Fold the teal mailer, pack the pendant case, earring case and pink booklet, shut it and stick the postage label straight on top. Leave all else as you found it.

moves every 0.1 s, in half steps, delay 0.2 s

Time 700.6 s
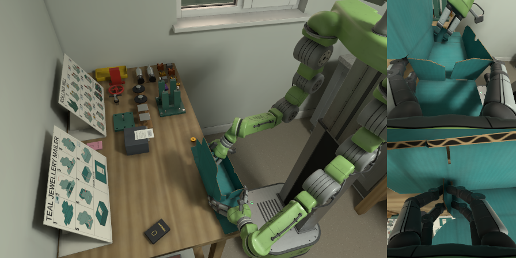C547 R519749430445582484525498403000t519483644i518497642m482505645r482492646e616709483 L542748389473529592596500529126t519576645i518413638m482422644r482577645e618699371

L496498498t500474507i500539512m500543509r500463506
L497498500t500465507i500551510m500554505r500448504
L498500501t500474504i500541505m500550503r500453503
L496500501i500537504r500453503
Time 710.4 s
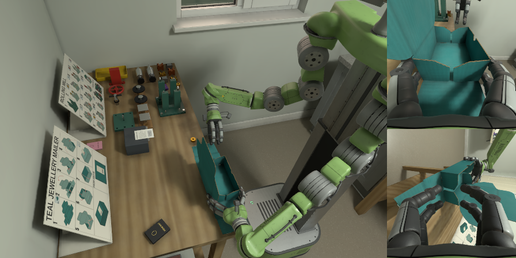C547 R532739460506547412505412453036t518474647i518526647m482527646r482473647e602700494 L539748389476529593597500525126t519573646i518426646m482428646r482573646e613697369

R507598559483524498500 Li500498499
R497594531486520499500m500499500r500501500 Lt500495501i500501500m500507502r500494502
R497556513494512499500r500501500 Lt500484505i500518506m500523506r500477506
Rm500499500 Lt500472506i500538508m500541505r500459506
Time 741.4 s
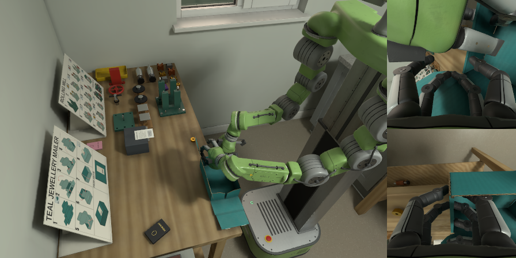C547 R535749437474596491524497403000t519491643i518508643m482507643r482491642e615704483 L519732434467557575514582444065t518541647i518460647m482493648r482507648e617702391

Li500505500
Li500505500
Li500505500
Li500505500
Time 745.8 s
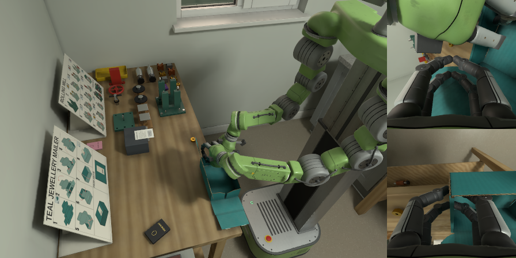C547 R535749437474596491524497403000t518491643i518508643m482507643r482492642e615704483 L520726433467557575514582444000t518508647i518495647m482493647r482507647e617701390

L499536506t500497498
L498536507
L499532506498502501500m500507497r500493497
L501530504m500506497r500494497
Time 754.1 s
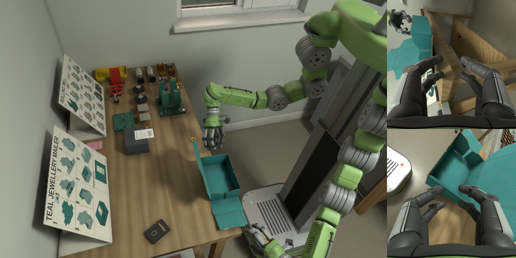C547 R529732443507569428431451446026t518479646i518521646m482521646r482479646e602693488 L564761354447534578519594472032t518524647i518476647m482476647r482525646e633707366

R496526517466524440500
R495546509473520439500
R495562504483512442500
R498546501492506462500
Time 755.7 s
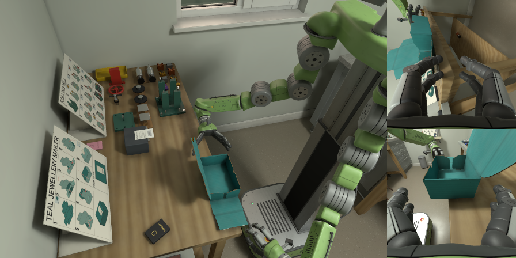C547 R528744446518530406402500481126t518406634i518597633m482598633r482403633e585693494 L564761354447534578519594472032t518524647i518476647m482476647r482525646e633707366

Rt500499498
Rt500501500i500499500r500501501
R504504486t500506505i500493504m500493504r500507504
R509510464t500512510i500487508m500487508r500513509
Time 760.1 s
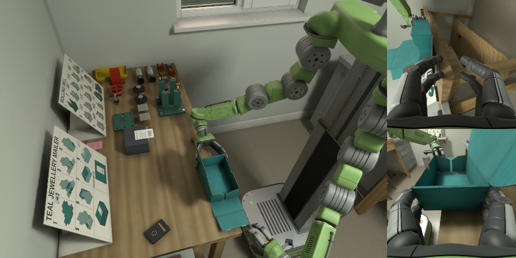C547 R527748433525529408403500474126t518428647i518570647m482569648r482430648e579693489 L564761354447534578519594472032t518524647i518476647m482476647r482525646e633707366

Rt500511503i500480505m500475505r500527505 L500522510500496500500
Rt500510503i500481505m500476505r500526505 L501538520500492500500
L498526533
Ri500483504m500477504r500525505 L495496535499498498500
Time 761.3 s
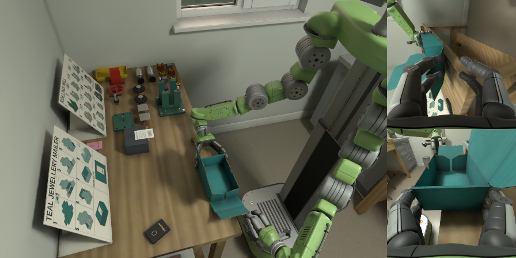C547 R526748433525529408403500474125t518429647i518570647m482570648r482430648e579694489 L561748363462541583509591459032t518524647i518476647m482476647r482525646e632706371

Rt500511503i500481505m500476505r500527505 L465462529479520512500
Rt500511503i500480505m500475505r500528505 L448464535478510508500
Ri500481505m500476505 L431468542480500504500m500499500
Rt500510503i500482504r500526505 L425476547481490502500t500497500i500503500m500503500r500497500
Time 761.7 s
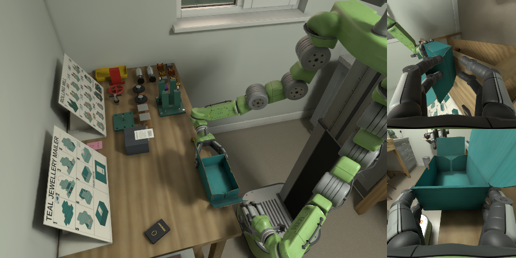C547 R527748433525529407403500474125t518429647i518570647m482569648r482430648e579694489 L555740368472551581493583445032t518524647i518476647m482476647r482525646e628703371

L438482551483486504500t500496499i500504499m500504499r500496499
Ri500483504m500478504r500525505 L459484554483486504500t500491497i500511497m500512497r500489497
L481484547478486505500t500487495i500518494m500518494r500482494
Rt500509502i500485504r500524505 L497484534470486507500t500502501i500499501m500498501r500501501
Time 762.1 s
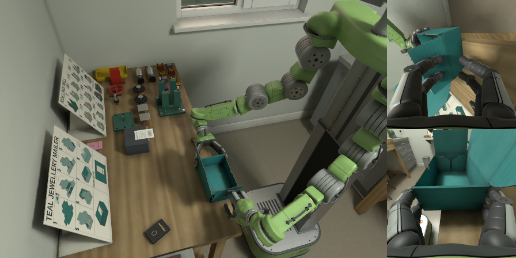C547 R526748433525529408403500474125t518429647i518570647m482569648r482430648e579694489 L541736378467561572495575434026t518521646i518478646m482479646r482522646e625704375

L503486526465488508500i500492503
Rt500508503i500486504m500480505 L505488525465488508500i500486505
Rt500507503m500481505r500523505 L505492522466488510500i500490502
Ri500488504m500482505r500522505 L505498522466486510500i500491502
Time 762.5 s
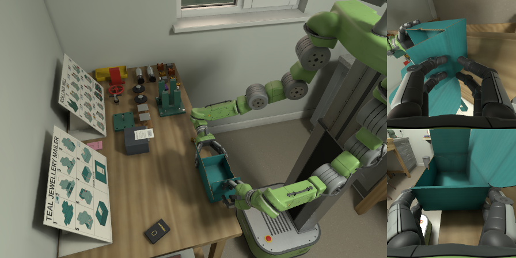C547 R527748433525529408403500474124t518429646i518570647m482569648r482430648e579694489 L539733385458574553499558419021t518520646i518483645m482482646r482519646e632706383

Ri500487504m500480504r500523505 L505502522466486510500i500490502
Rt500510502i500483504m500477504r500526505 L508504522466486510500
Rt500512503i500480505m500475505r500528505 L508506519469484510500i500492502
Rm500475505r500529505 L510510515469482510500t500499500i500499501m500501500r500499500
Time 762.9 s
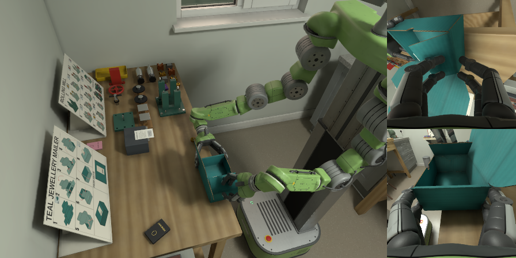C547 R527748434525529408403500474126t518428647i518570647m482570648r482430648e579694489 L540733388449581529504536407027t518521647i518478646m482479646r482521646e640708389

Rt501510503i500482504m500476505r500528505 L510510512468482508500t500496499i500505499m500504499r500496499
Ri500483504m500477505r500526505 L511512514468480508500t500493497i500512496m500509497r500491497
Rt500509503i500484504m500478505r500525505 L510516512469480510500t501500500i500505499m500500501r500500501
Ri500485504 L510518510472482510500t500502501m500497501r500503501
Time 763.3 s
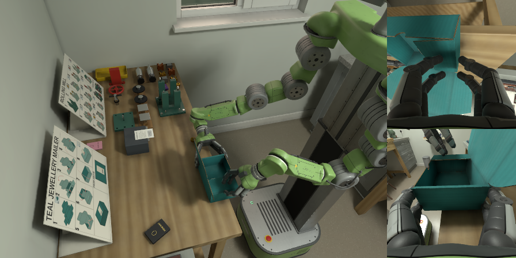C547 R527748433525529408403500474125t519429647i518570647m482569648r482430648e579694489 L541734391441581500517512402023t518518646i518479646m482483645r482517645e651710392

Rt500508503i500486504m500479505r500524505 L509512505481488505500
Li500498501
Li500499501
Rt500510502i500483504m500477504r500527505 L502504499500500500500i500499501
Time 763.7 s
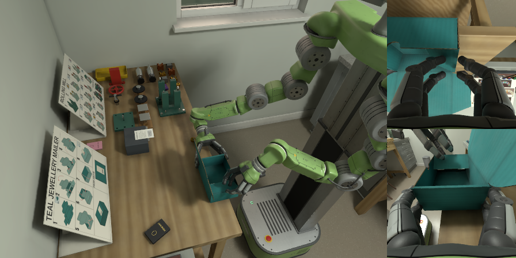C547 R527748433525529408403500474125t518428647i518570647m482570648r482430648e579694489 L542736392438577484525500403022t518520647i518481646m482480646r482520646e654711391

Rt500511503i500482505m500475505r500528506 L502502499i500499501
Rt500511503i500481505r500529505 Li500499501
Rt500510503i500483504m500476505r500527505 L502502499500500497500
Rm500477505 L503514500504500486500i500499501
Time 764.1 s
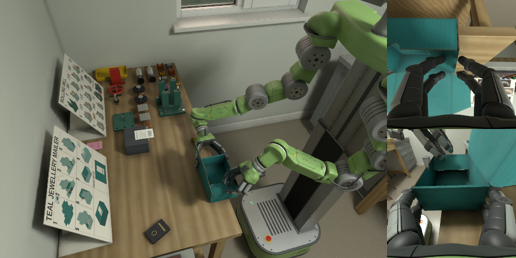C547 R527748433525529408403500474125t518429647i518570647m482569648r482430648e579694489 L542737392438577484525500403023t518520647i518480647m482480646r482520646e654711391

Ri500484504r500526505 L505526503510500474500
L507532502512502464500
L507534502513502463500
Rt500509503i500485504m500478505 L507532502513502463500
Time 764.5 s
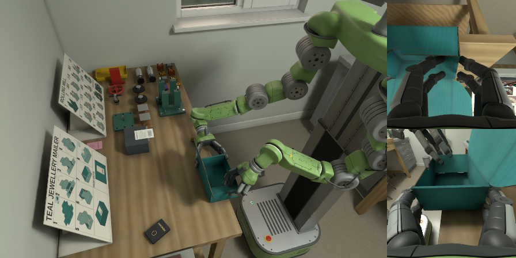C547 R527748433525529408403500474125t518429647i518570647m482569648r482430648e579694489 L543741393448585488525501403025t518520647i518479648m482480646r482520646e650710392

Rr500525505 L506528501510500465500t500499500i500503499m500503500r500497500
L506520498506500476500m500505500r500499500
R502500499500500500500r500526505 L506512495
L508504494m500505500r500501500
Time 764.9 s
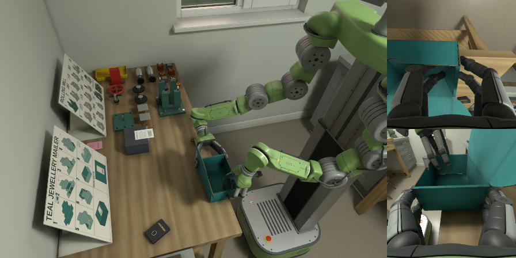C547 R527748433525529408403500474125t518429647i518570647m482570648r482430648e579694489 L544747393471596496525503403025t518520647i518479647m482481646r482520647e638708393

Rt500511503i500484504m500477505r500527505 L506502492m500505500
L505502491t500493498i500511497m500509497r500491497
L505502491t500482492i500527488m500524488r500474489
Lt500473486i500538478m500536477r500462479
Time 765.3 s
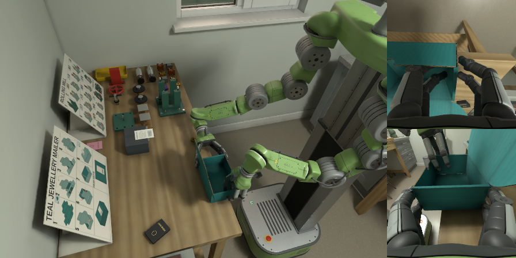C547 R527748433525529408404500473125t518429647i518570647m482569648r482430648e579694489 L545747392473596497525504403024t518519647i518479647m482485647r482520647e636708392

R501498502 L505500496t500475486i500537477m500537475r500465479
L504504499t500479488i500531481m500533478r500468480
L503506500t500479488i500526485m500531480r500469480
hold
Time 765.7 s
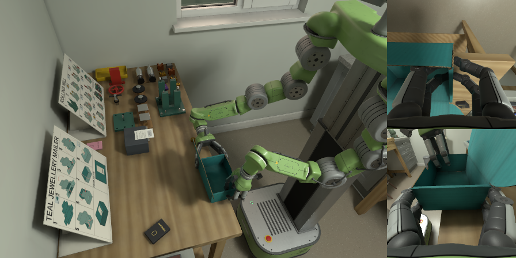C547 R527748433526529408404500473126t518428646i518571647m482570648r482430648e579694489 L545748391473596496525503403000t518509643i518493641m482494643r482509643e637708392

Rm500476505r500529505 L503504500i500527485
Li500528484m500532479r500469481
hold
Rt500507502i500488503m500482504r500520504
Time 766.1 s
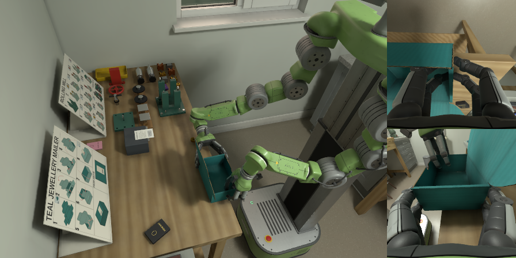C547 R527748433526529408404500473125t518429647i518570647m482570648r482430648e579694489 L546748391473596496525503403000t518508643i518492642m482493643r482509643e637708392

Rt500502501i500496501m500494502r500507502
Rt500499500i500501500m500501500r500499500
Rt500499500r500499500
Rt500499500i500502500m500502499r500499499
Rt500499500i500502500m500502499r500499499
Rt500499500i500502500m500503498r500498499
Rt500499500m500502499
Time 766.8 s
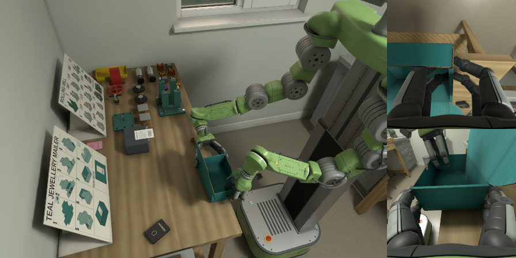C547 R527748433525529408404500474126t518425646i518573647m482572647r482427647e579694489 L546748391473596496525503403000t518508643i518492642m482493643r482509643e637708392

Rm500499500r500499500
Rr500501501
hold
Lr500468480
Rr500501500
Rt500501501
hold
Rt500502501
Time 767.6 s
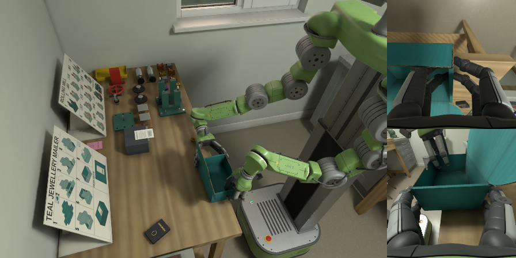C547 R527748434525529408404500474126t518424646i518574647m482573647r482427647e579694489 L546748391473596496525503403000t518508643i518492643m482493643r482509643e637708392

hold
Rt500502500
hold
hold
hold
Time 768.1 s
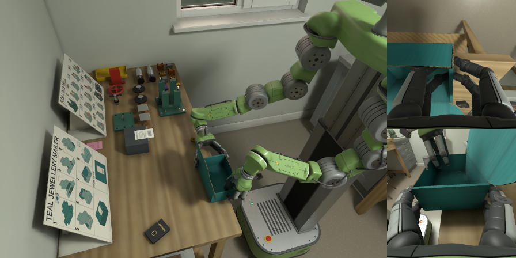C547 R527748434525529408404500474126t518425646i518574647m482573647r482427647e579694489 L546748391473596496525503403000t518508643i518492643m482493643r482509643e637708392

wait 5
Rt501500500
Li500527484r500468479
hold
hold
Rt499500500
hold
Rt499501500
Rt500501501
Rt500502501
hold
Rt500502501
Rt500502501
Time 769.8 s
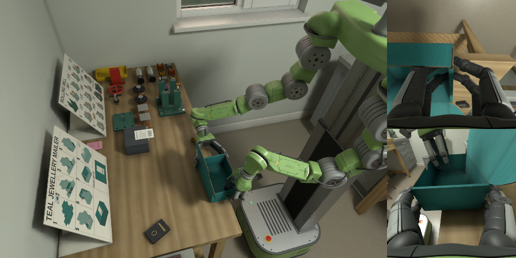C547 R527748434525529408404500474126t518425646i518574647m482573647r482427647e579694489 L546748391473596496525503403000t518508643i518492643m482493643r482509643e637708392

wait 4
Rt501502501
hold
Li500527485m500532480r500467478
hold
hold
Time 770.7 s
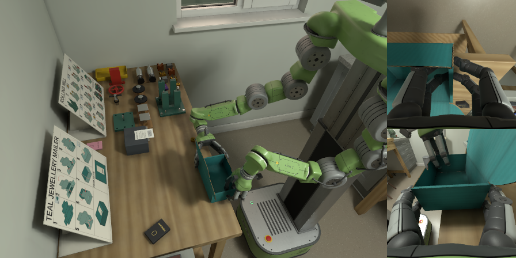C547 R527748434525529408404500474126t519426647i518575646m482573647r482427647e579694489 L546748391473596496525503403000t518508643i518492643m482493643r482509643e637708392

hold
Rt500501500
hold
R500498503t499501500
R498492525
R497482547t500502501i500497500m500497500r500503500
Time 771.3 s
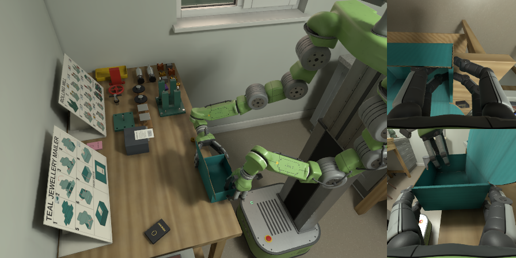C547 R527748434525529408404500474126t519426646i518575646m482573647r482427647e579694489 L546748391473596496525503403000t518508643i518492643m482493644r482509643e637708392

R510476549503500500500t500501500i500494500m500495500r500505500
R525476539507500502500
R531474529508500504500t500499500i500495500m500496500r500504500
R528470521506498508500i500495500m500496500r500504500
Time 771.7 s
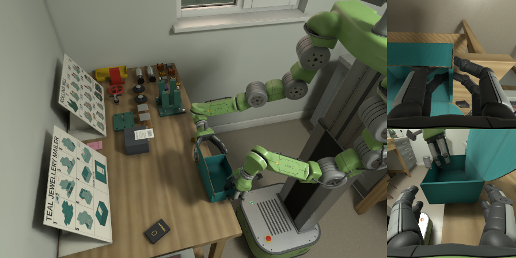C547 R527745442525530408403500474126t518428647i518570647m482568647r482431647e583692492 L546748391473596496525503403000t518508643i518492643m482493644r482509643e637708392

R519466510506498516500i500495500m500496500r500504500
R510462497506496523500i500496500m500496500r500504500
R507460489506496526500i500496500m500496500r500504500
R506460485505496527500i500496500m500496500r500504500
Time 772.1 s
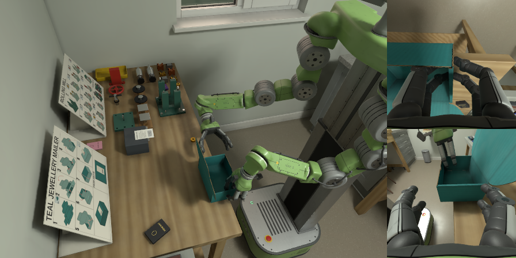C547 R532738446521538410404493474121t518426647i518564647m482563647r482436647e592690492 L546748391473596496525503403000t518508643i518492643m482493644r482509643e637708392

R503470482503494529500i500496500m500496500r500504500
R502478480502490527500i500496500m500496500r500504500
R501484479500488526500i500496500m500496500r500504500
R499484477500488526500i500496500m500496500r500504500
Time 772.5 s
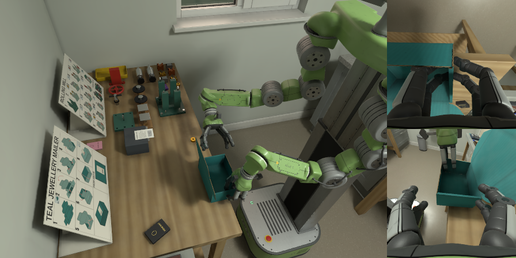C547 R532732443517544412407477471117t518427647i518560647m482559647r482440647e597690490 L546748391473596496525503403000t518508643i518492643m482493644r482509643e637708392

R501486476502488527500i500496500m500496500r500504500
R501484479500488528500i500495500m500496500r500504500
R502484477499488527500i500495500m500496500r500504500
R499486477500488526500i500495500m500496500r500504500
